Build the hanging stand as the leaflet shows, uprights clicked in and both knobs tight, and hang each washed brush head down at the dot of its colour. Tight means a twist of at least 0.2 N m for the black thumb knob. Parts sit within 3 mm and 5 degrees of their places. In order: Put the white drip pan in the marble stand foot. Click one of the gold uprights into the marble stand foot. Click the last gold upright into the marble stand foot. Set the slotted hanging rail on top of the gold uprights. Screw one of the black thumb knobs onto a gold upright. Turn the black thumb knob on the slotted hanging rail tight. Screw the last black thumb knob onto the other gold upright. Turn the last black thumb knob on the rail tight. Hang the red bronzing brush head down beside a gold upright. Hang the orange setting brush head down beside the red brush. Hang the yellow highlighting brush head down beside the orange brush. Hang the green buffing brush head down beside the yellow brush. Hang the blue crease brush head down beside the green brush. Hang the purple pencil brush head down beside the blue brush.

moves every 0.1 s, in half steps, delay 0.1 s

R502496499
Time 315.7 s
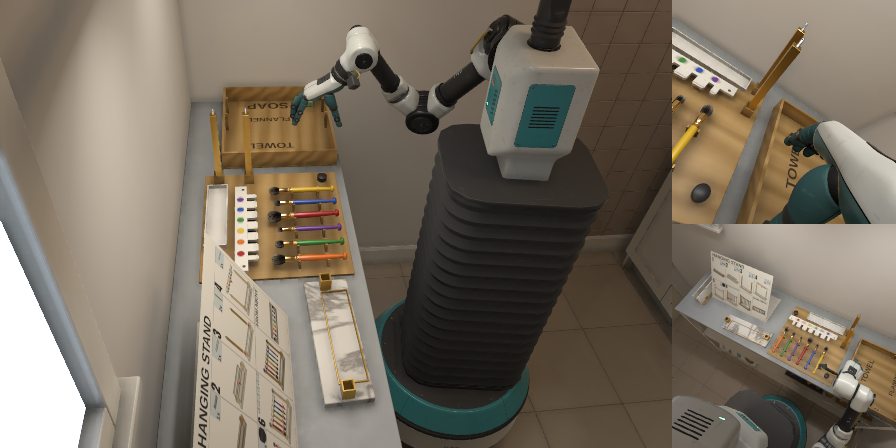C543 R502718579500600500400500503096t515488623i521606624m504606625r487607622l472604602e578724606

E490499
E466498
E433496
E402494
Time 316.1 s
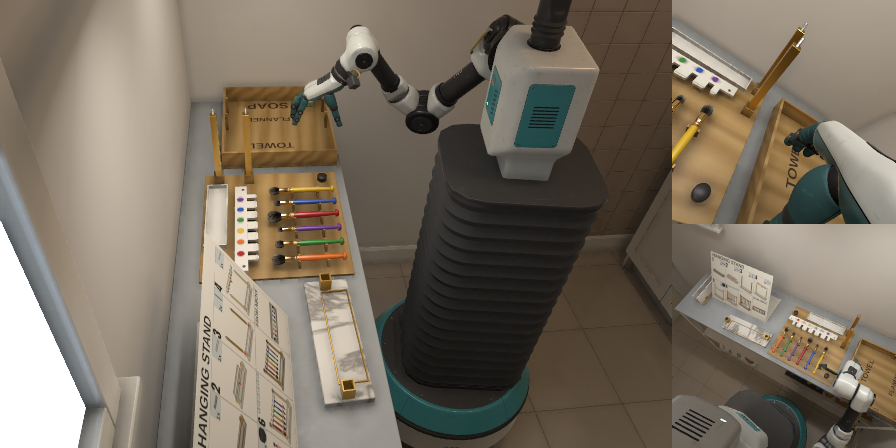C543 R502718579500600500400500503096t515488623i521606624m504606625r487607622l472604602e578723606

E383492
E381492
E397493
E427495
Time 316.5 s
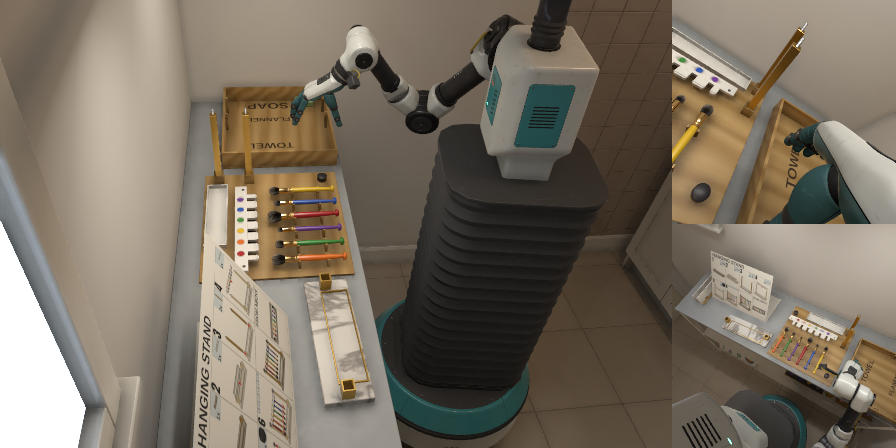C543 R502718579500600500400500503096t515488623i521606624m504606625r487607622l472604602e578723606

hold
hold
hold
hold
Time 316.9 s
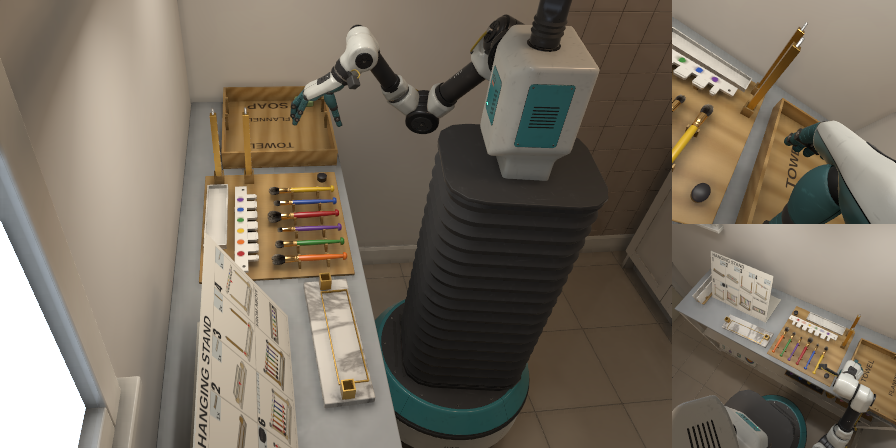C543 R502718579500600500400500503096t515488623i521606624m504606625r487607622l472604602e578723606

hold
hold
hold
R501498497
